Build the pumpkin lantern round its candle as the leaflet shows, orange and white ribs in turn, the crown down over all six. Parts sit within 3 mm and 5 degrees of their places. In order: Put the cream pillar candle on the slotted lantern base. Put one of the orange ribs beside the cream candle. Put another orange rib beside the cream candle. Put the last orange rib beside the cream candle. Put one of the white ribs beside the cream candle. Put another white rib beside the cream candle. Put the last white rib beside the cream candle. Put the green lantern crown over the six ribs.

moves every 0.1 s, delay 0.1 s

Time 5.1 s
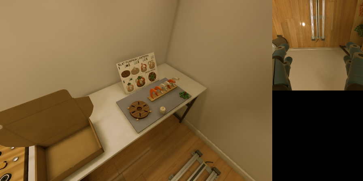C546 R656606275500600500444500583126t518426647i518574647m482574647r482426647e593486234 E555545

hold
B501500502
B504500507
B507500514
B512500522
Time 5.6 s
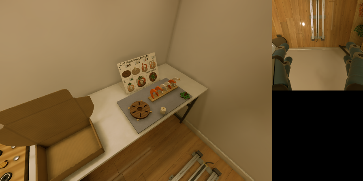C546 R656606275500600500444500583126t518426647i518574647m482574647r482426647e593486234 E555545

B516500529
B520499536
B524498543
B529498549
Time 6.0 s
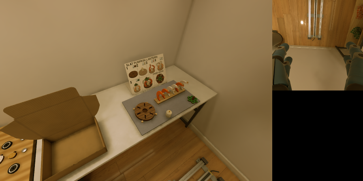C546 R656606275500600500444500583126t518426647i518574647m482574647r482426647e593486234 E555545

B533497555
B537494561
B541491566
B545489571
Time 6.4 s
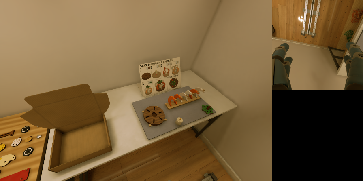C546 R656606275500600500444500583126t518426647i518574647m482574647r482426647e593486231 E555545

B548486576
B551482580
B553478582
B554474585
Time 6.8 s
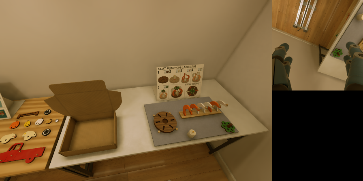C546 R656606275500600499444501583126t518426647i518574647m482574647r482426647e593486234 E555545

B554470587
B554465589
B553461590
B551458590
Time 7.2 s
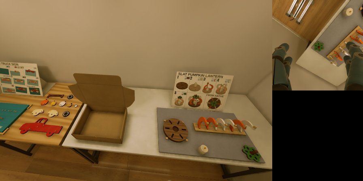C546 R656606275500600499444501583126t518426647i518574647m482574647r482426647e593486234 E555545

B547456589
B543453588
B538452587
B534452585
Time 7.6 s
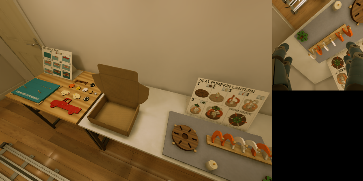C546 R656606275500600499444501583126t518426647i518574647m482574647r482426647e593486234 E555545

B530453581
B525453578
B520455574
B517459570
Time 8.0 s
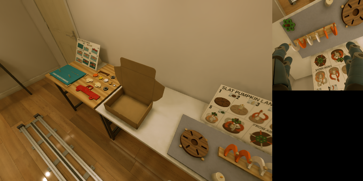C546 R656606275500600499444501583126t518426647i518574647m482574647r482426647e593486234 E555545

B514462564
B510465559
B507469553
B505473547
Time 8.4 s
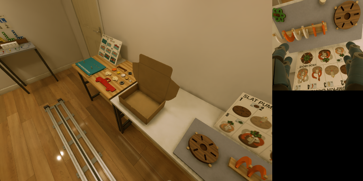C546 R656606275500600499444501583126t518426647i518574647m482574647r482426647e593486234 E555545

B503478540
B502482534
B502486527
B501489519
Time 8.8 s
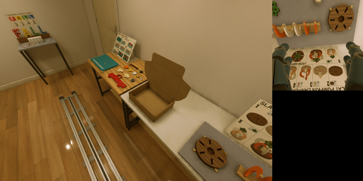C546 R656606275500600500444500583126t518426647i518574647m482574647r482426647e593486234 E555545

B500493512
hold
hold
hold
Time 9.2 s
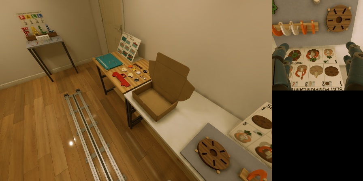C546 R656606275500600500444500583126t518426647i518574647m482574647r482426647e593486234 E555545

hold
E498500
E484501
E458503
E426505
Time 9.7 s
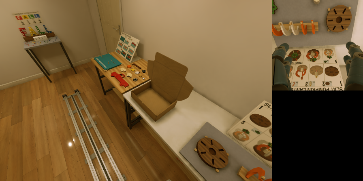C546 R653606283500600500439500580126t518426647i518574647m482574647r482426647e593486239 E552546

E394507
E367509
E347510
E337511
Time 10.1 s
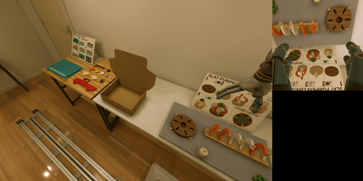C548 R610605349500600500409500542126t518426647i518574647m482574647r482426647e577485281 E524548

E337511
E348510
E367509
E395507
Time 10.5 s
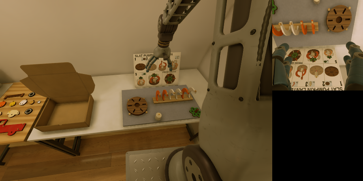C550 R516605390500600500402500478126t518426647i518574647m482574647r482426647e531484317 E487550

E429505
hold
hold
hold
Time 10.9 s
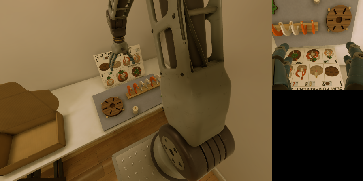C551 R477604389500600500410500456126t518426647i518574647m482574647r482426647e509484322 E473551

hold
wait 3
R503506495t500503500i500497500m500497500r500503500
R506513489t500507500i500493500m500493500r500507500
R509521482t500510500i500491500m500491500r500509500
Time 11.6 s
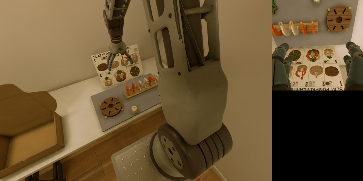C551 R476605389500600500411500455126t518427647i518573647m482573647r482427647e508484322 E473551

R512528477500499500500t500510500i500490500m500490500r500510500
R516535470t500509500i500490500m500490500r500510500
R518541466t500507500i500489500m500489500r500511500
R519543464500499500500t500505500i500489500m500489500r500511500
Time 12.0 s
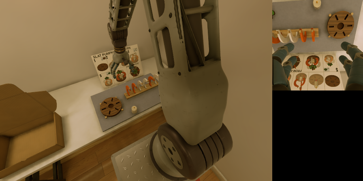C551 R482618378500600500411500454102t518441647i518559647m482559647r482441647e508484322 E473551

R520544463t500505500i500489500m500489500r500511500
R520544463t500506500i500489500m500489500r500511500
R520544463500499500500t500507500i500496500m500496500r500504500
R519544464t500508500i500496500m500496500r500504500
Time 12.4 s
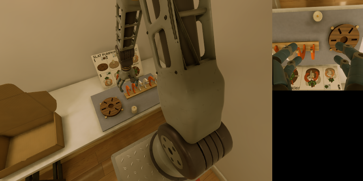C551 R489634365500600500412500453084t518447647i518547647m482547647r482453647e507487326 E473551

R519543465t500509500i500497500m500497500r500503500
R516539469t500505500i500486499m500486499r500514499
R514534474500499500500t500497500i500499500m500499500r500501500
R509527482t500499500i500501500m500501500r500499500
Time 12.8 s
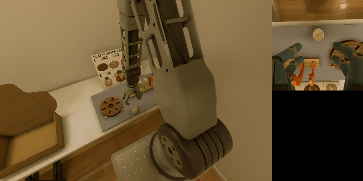C551 R496652350500600500412500453068t518457647i518541647m482541647r482459647e503496335 E473551

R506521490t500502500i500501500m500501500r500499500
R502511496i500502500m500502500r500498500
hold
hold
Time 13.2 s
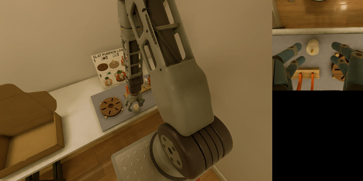C551 R499660345500600500412500452067t518457647i518540647m482540647r482460647e500503341 E473551

R500500500
R501500501
R504500505
R509501511
R513501516
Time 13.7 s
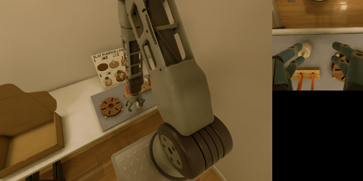C551 R500660346500600500412500452068t518458647i518542647m482542647r482458647e502503342 E473551

R515501519
R514501517
R511501514
R506500509
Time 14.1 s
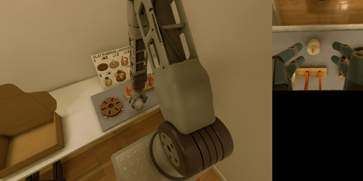C551 R506661353500600500412500452068t518458647i518542647m482542647r482458647e509504345 E473551

hold
hold
hold
R500501500t500503500i500497500m500497500r500503500
R500504500t500505500i500495500m500495500r500505500
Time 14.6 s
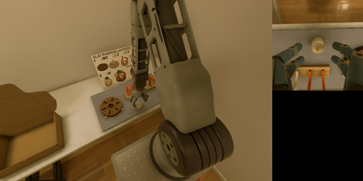C551 R507661355500600500412500452068t518458647i518542647m482542647r482458647e509504346 E473551

R500506500
R501506499t500505500i500495500m500495500r500505500
R501506499t500505500i500495500m500495500r500505500
R500506500t500505500i500495500m500495500r500505500
